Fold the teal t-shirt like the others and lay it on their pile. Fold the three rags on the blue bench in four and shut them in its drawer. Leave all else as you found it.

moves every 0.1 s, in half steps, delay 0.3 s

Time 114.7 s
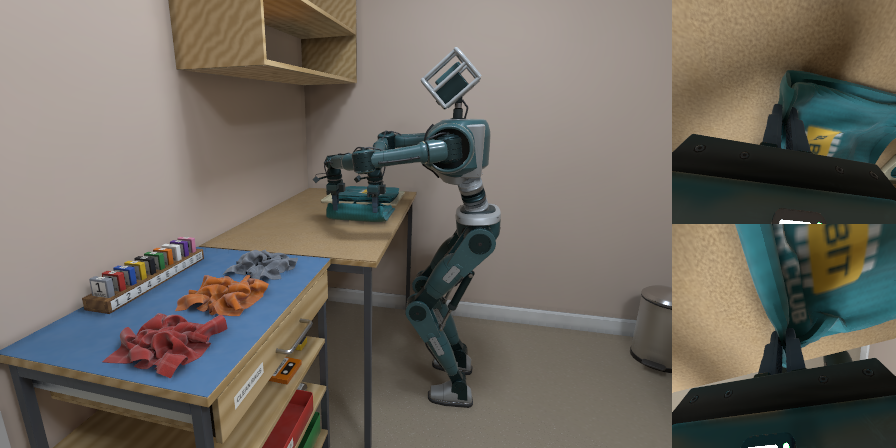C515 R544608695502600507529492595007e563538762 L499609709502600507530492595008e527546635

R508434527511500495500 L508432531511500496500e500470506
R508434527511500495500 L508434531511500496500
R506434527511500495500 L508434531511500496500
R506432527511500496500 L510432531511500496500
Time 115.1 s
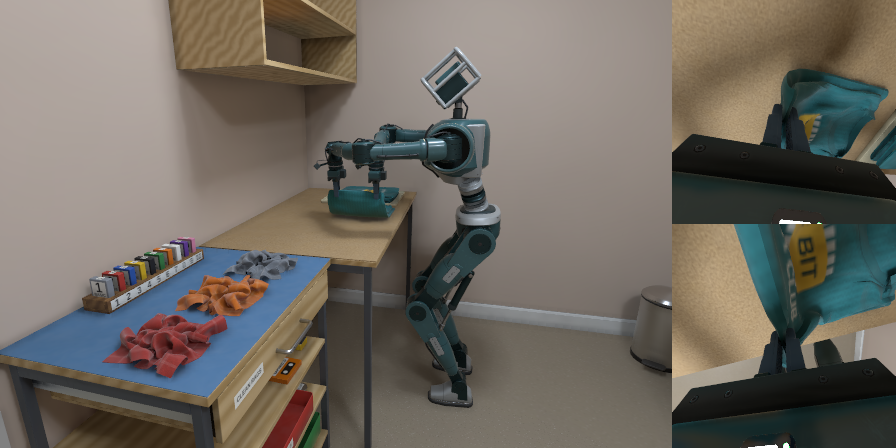C515 R546594701503600509529490595007e566530767 L501594715503600509530491595008e526539639

R508434527511500496500 L508434527511500496500
R509434529513500496500e515442500 L505436524511500496500
R507434529513496496500e520428496 L504436520513496496500
R506434527513492496500e524428495 L505434515514492498500
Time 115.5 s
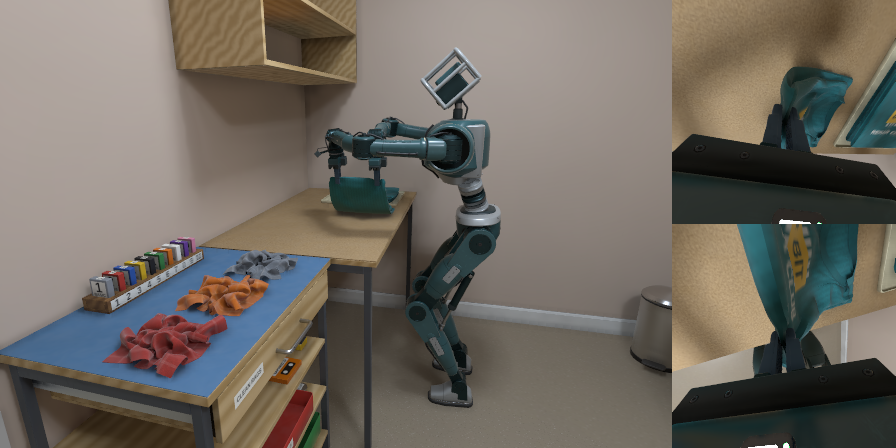C515 R547580707506598517529482594007e567522769 L503580722506598517530482594008e527534642

R508434527513490496500e529426491 L504434513514490498500
R509434529514488498500e536420487 L504434513516488497500
R508434531516488497500e541420485 L504434511515488495500
R507436529515488495500e543426482 L504434511513488496500
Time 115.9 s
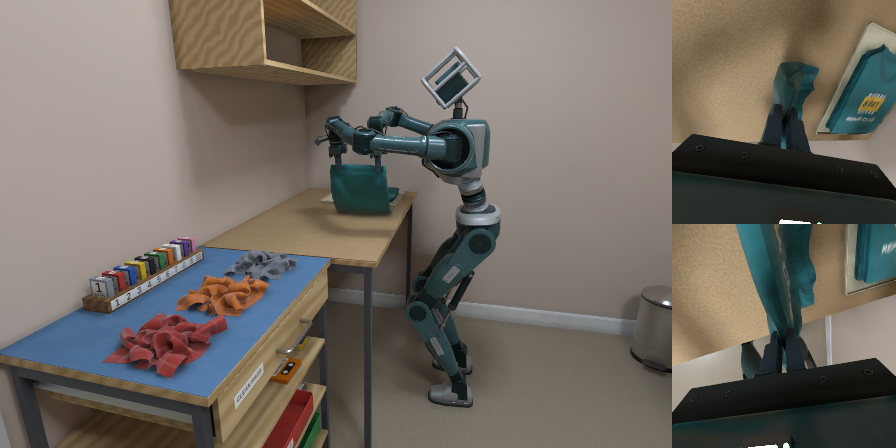C515 R549566713508596526526473593007e571508769 L504567726508596526527473593008e527529642

R506440527513490496500e541436483 L503440510512490498500
R506446525512490498500e538448486 L502446508512490498500
R504458520510492499500e530462489 L501458504510492497500
R502470514508494498500e522474491 L501470502508494498500
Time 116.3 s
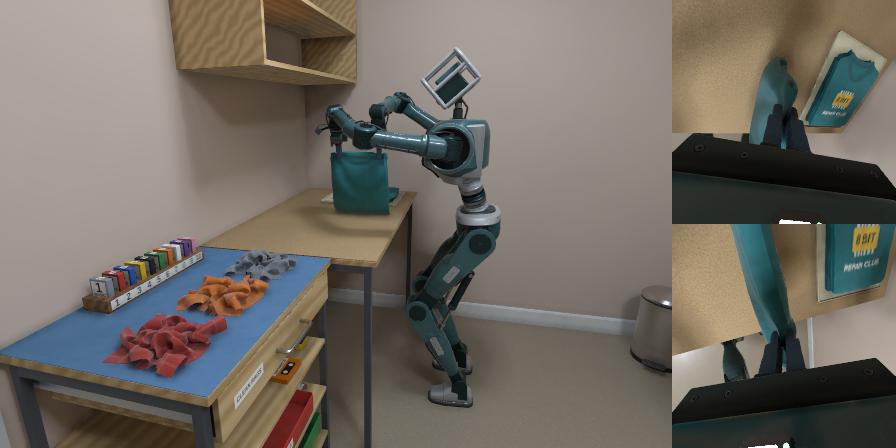C515 R551553719507593537518463591007e580492766 L505553729507593536518463591008e528524641

R500484508e511486495 L498486501
R501494502
hold
L500500500
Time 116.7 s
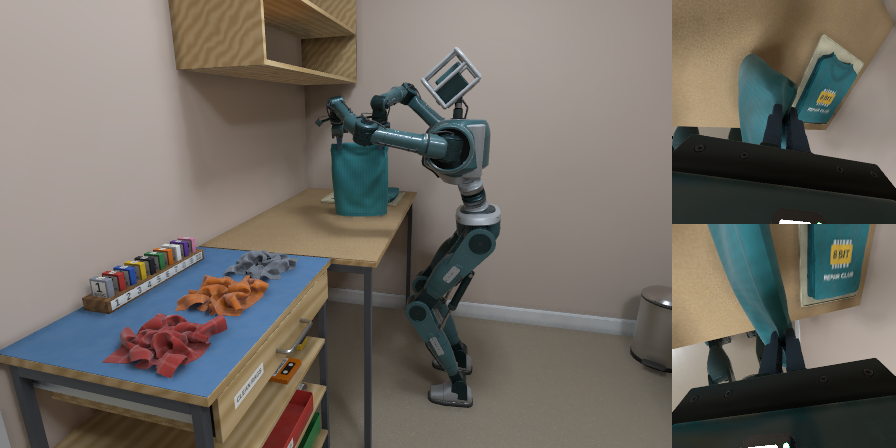C515 R552543724506590543512456589007e586483764 L505543730506590543512457589008e528521640

hold
hold
hold
hold
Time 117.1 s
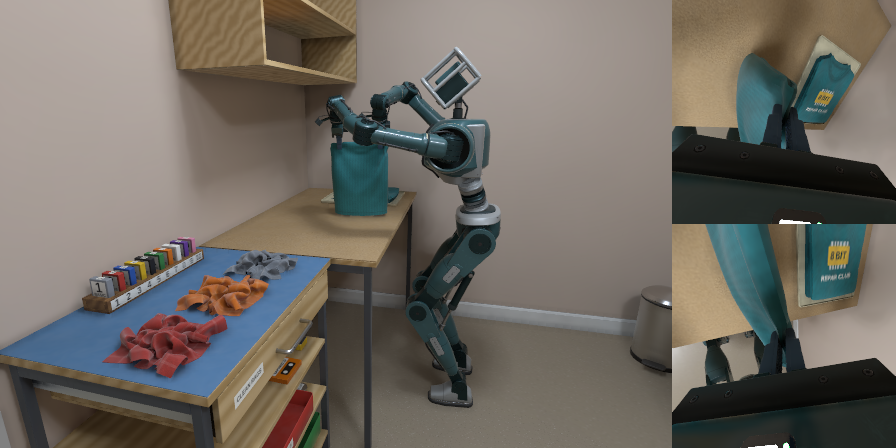C515 R552543724506590544512456589007e587483763 L505543730506590543512456589008e528521640

hold
hold
hold
hold
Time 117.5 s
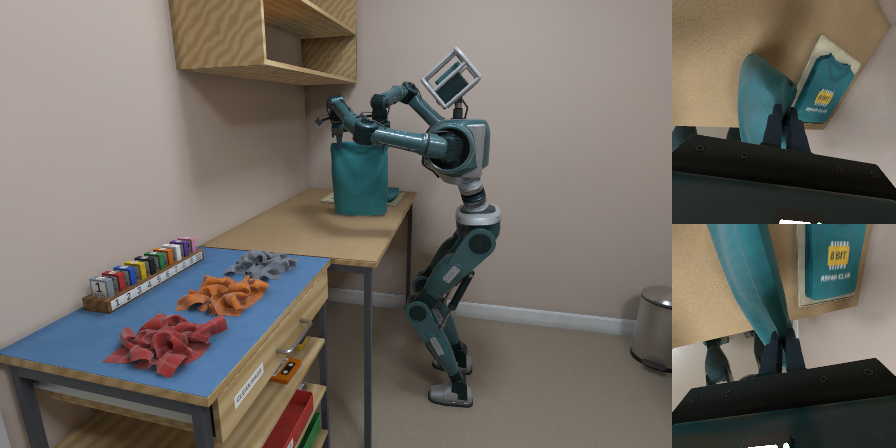C515 R552543724506590544512456589007e587483763 L505543730506590543512456589008e528521640

hold
hold
hold
hold
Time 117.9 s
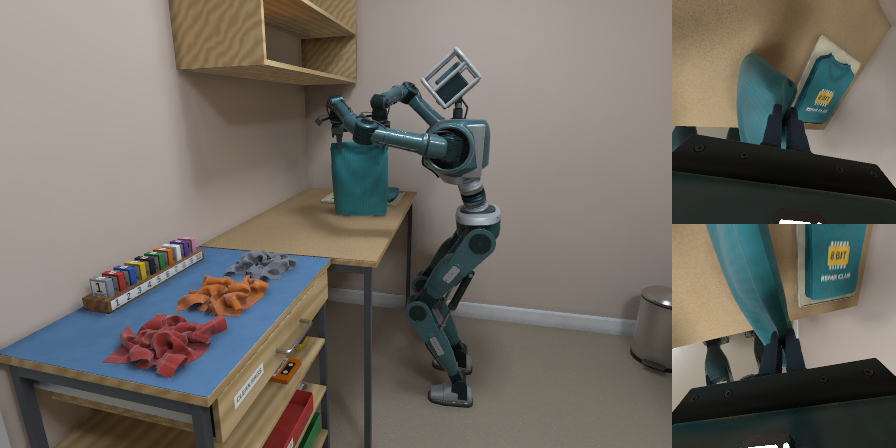C515 R552543724506590544512456589007e587483763 L505543730506590543512456589008e528521640

hold
hold
hold
hold
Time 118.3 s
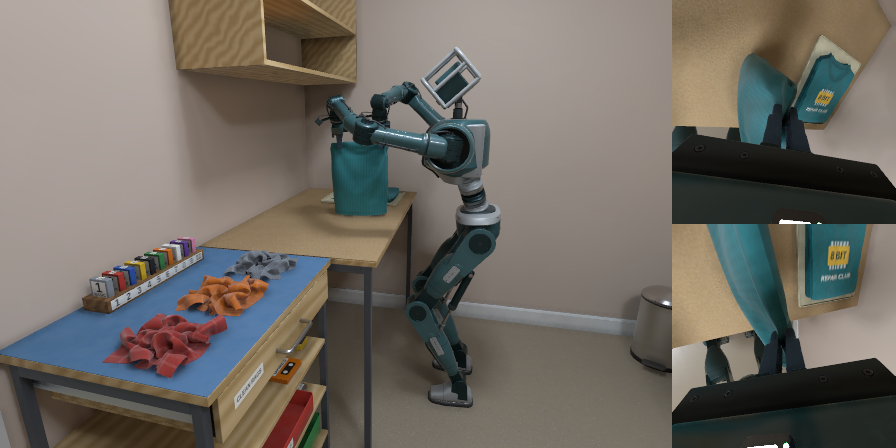C515 R552543724506590544512456589007e587483763 L505543730506590543512456589008e528521640

hold
hold
R494496506503494501500e506494498 L494496495503494501500
R485494513504488501500e511488496 L486494490504488501500
R477490520507482502500e515484495 L480490483507482502500
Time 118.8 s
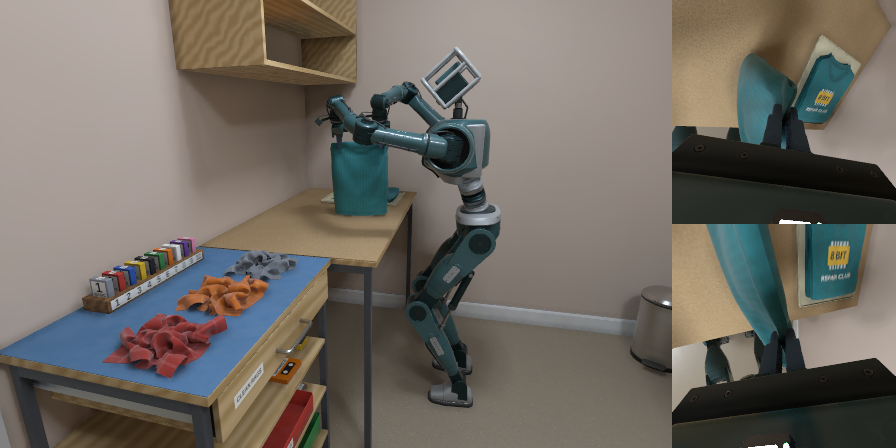C515 R552543724506590544512456589007e587483763 L505543730506590543512456589008e528521640

R468488525509476503500e513488500 L474488479509476503500
R461484531510470505500 L469484476511470503500
R456484535510468505500 L465484475511468503500
R454484535512468505500 L465484475511468503500
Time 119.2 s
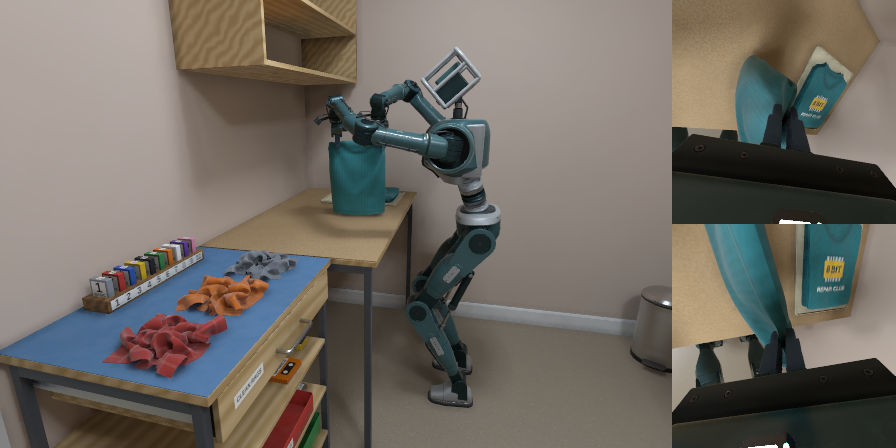C515 R549542726502589546505454588007e588481763 L503542728502589546506454589008e528521637

R454486533512468505500 L465484475512468505500
R451486530512466505500 L466484477510468505500
R449486531512466505500 L466486479510466505500e505490469
R449486531512466505500 L466486479511466503500
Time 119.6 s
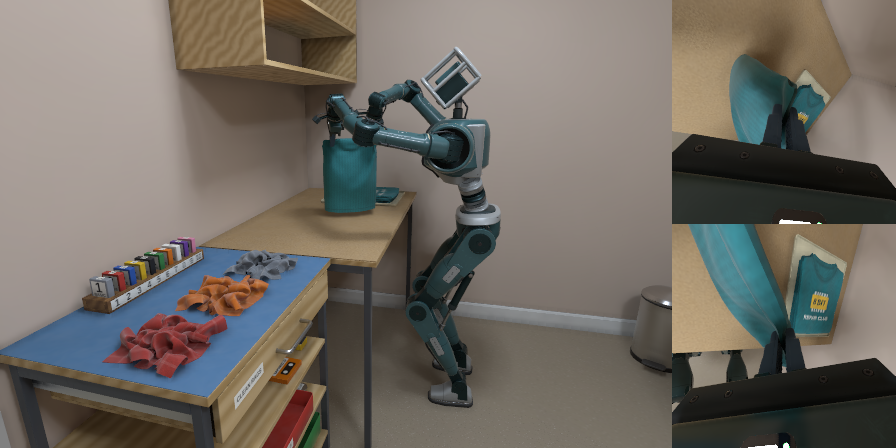C515 R539538734486584552485446583007e590481765 L495538722487584552485446583007e527521629

R448488529512468505500 L469486480511468503500
R446488527512468505500 L467488483512468505500
R444488528512466505500 L468490485512466505500
R443490526510466505500 L468490485512466505500
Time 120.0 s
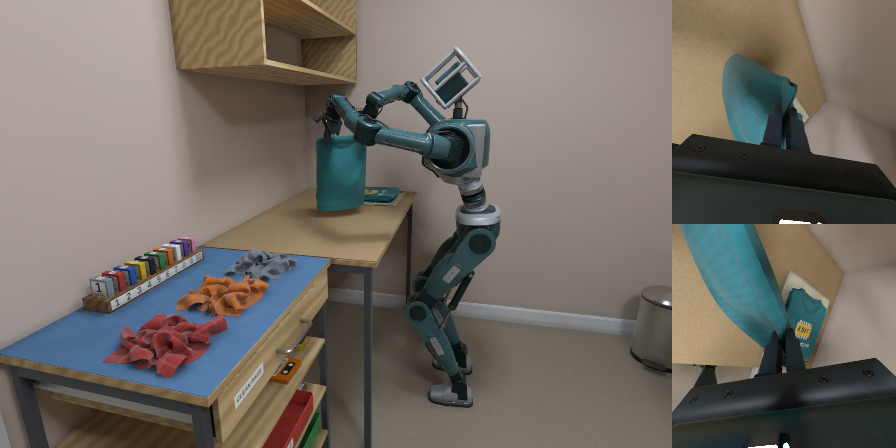C515 R528535740471579554468439573007e590482768 L488535717471579554468439573007e528519622

R443492524510468505500 L469490487510468505500
R443494524512468505500 L469494489509468503500
R440496523512468505500 L470496492511466503500
R438496522508468506500 L471494494508466506500
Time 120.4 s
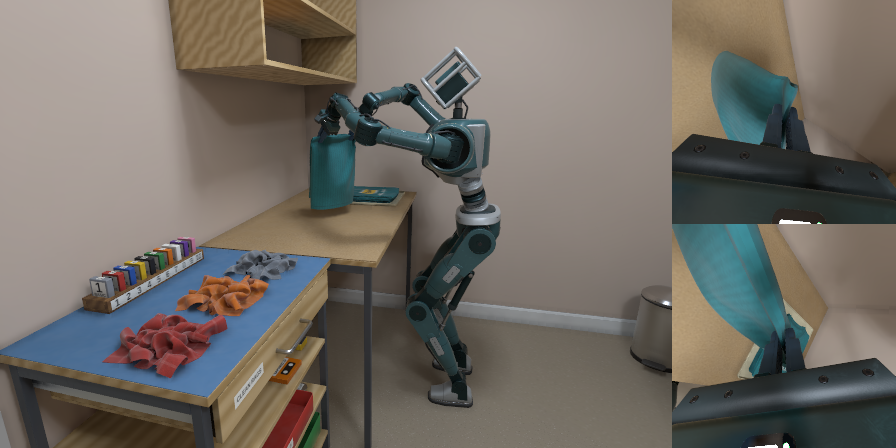C515 R516533746456574551454433558007e590484773 L481533714456574551455432558007e529519619

R438496522504468507500 L471494494505468509500
R438496522502470508500 L471496494504470507500e502484514
R434496518503470510500 L471498494504470507500
R432496517503470510500 L471496494502470508500
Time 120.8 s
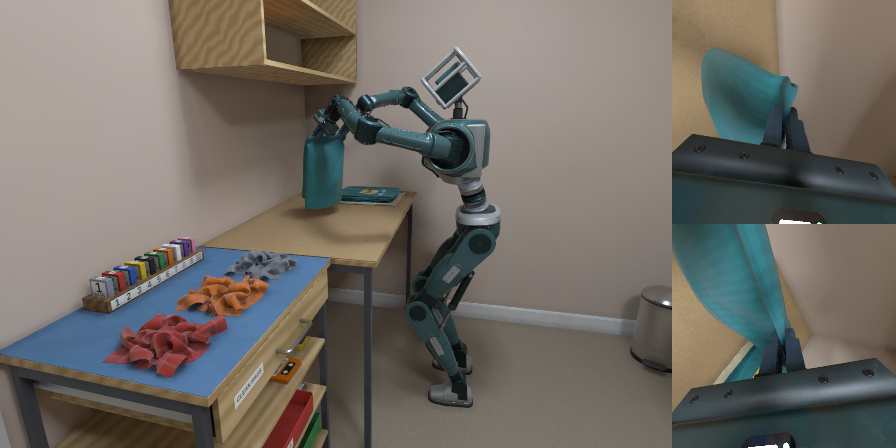C515 R503532750442569544445427542007e590488776 L475532713442569543446427542007e529518620

R430498518502470508500 L474496496500468508500
R430498518502470508500 L472496498502468508500
R428498516503468510500 L472498498502470508500
R425498515503468510500 L472498496502470508500
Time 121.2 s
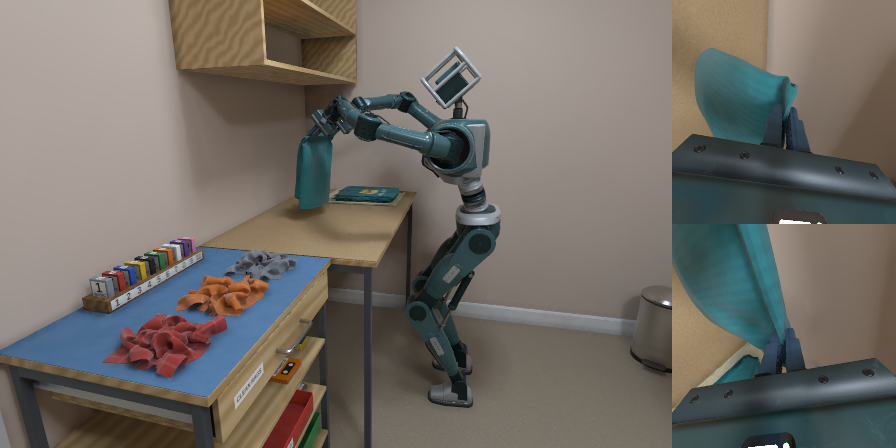C515 R491531753431565532442424529007e588493781 L469531712431565533442424530007e529515624

R424498513500470508500 L474498498502470508500
R424498511500470508500 L475498499502468508500
R424498511502470508500 L473498502503468510500
R428500510502472508500 L475498501502472508500
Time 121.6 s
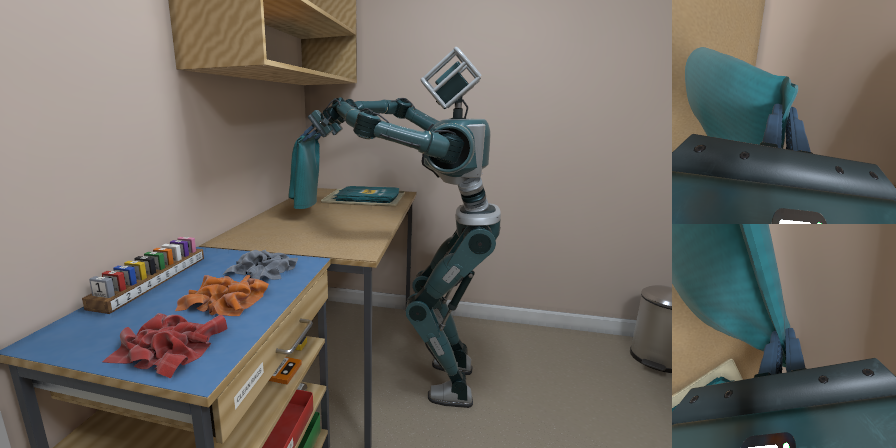C515 R476531756422560517442420514007e584500783 L464531712422560517442420515007e529514631

R433500508500474508500 L480500502502476506500
R447500506500480506500 L484500501502480506500
R462500506501486504500 L490500501501484504500
R480500504501494504500 L496500499
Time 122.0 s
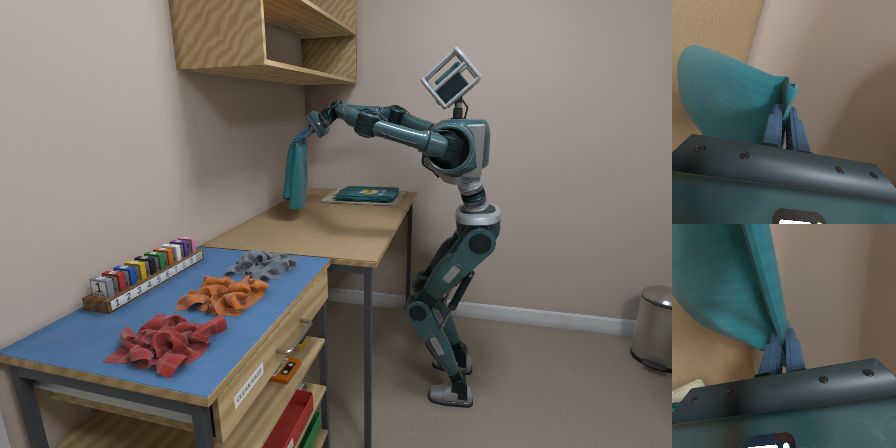C515 R458530759417556499444417500007e577509779 L458530712417555499445417500007e530514641

hold
hold
hold
R499498503
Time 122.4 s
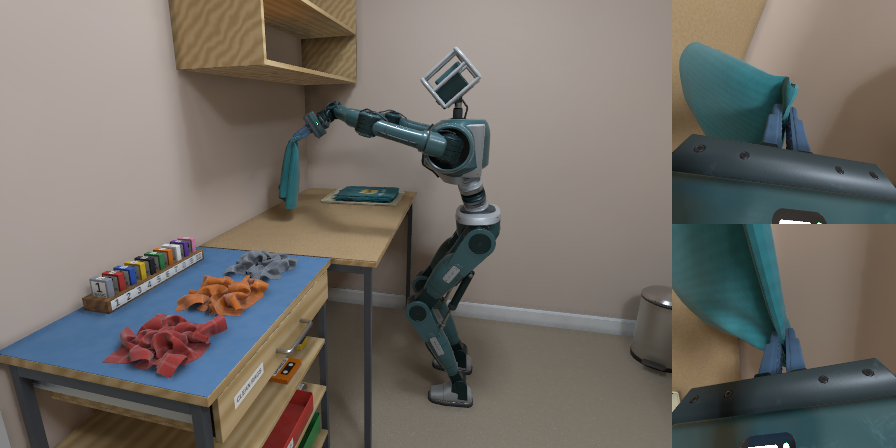C515 R451531759416553492447415494007e571516773 L456530712416553492447415495007e531514648

hold
hold
hold
hold
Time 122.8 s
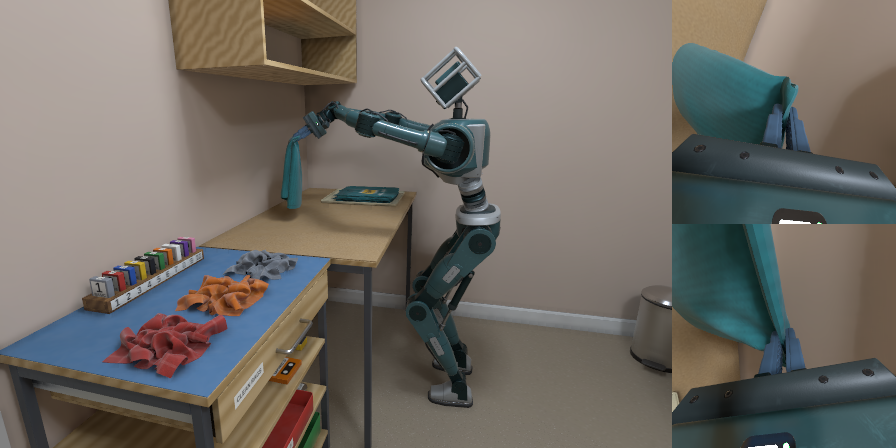C515 R451531759416553492447415494007e571516773 L456530712416553492447415495007e531514648

hold
hold
hold
hold
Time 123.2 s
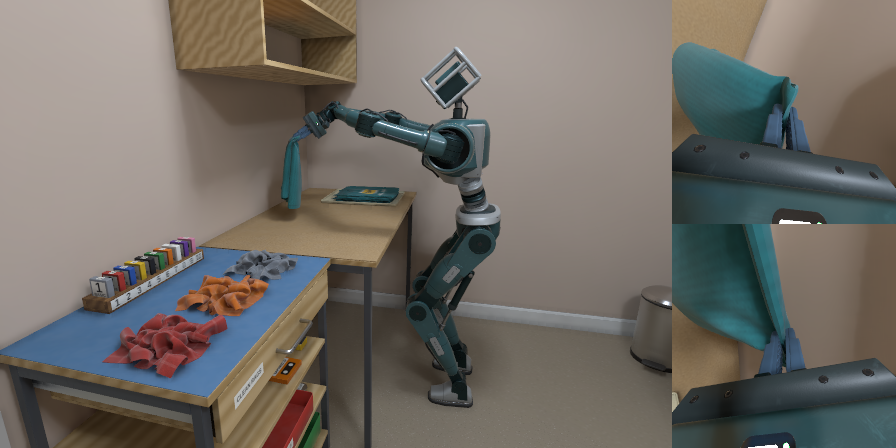C515 R451531759416553492447415494007e571516773 L456530712416553492447415495007e531514648

hold
hold
hold
hold
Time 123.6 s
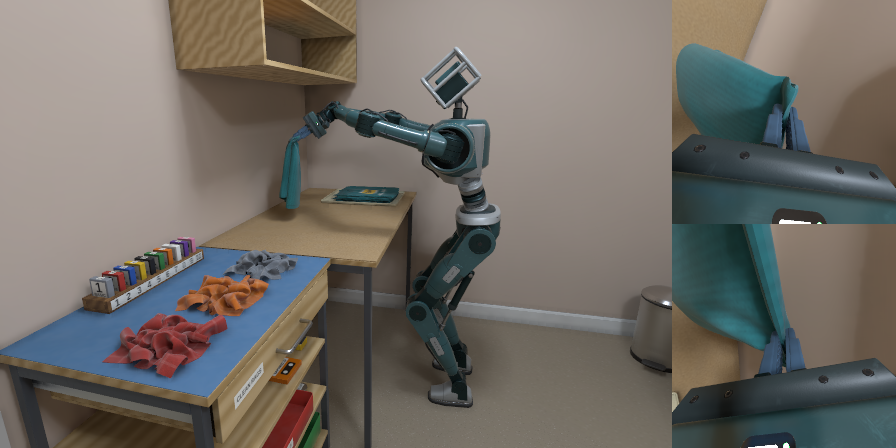C515 R451531759416553492447415494007e571516773 L456530712416553492447415495007e531514648

hold
hold
hold
hold
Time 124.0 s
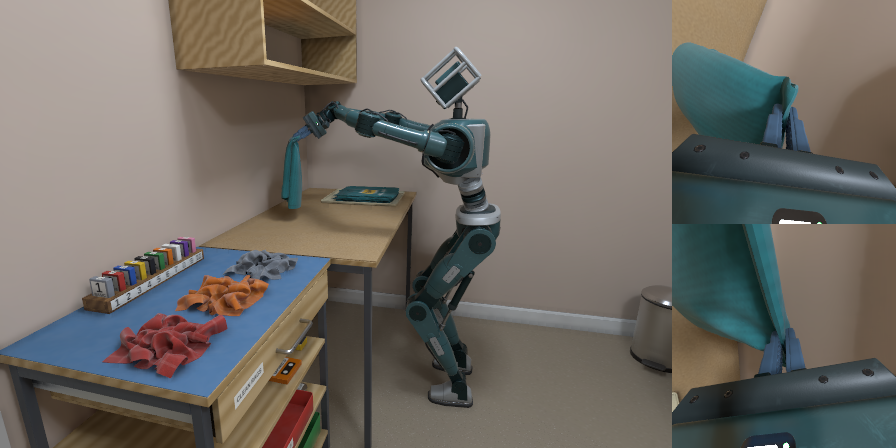C515 R451531759416553492447415494007e571516773 L456530712416553492447415495007e531514648

hold
hold
hold
hold
hold
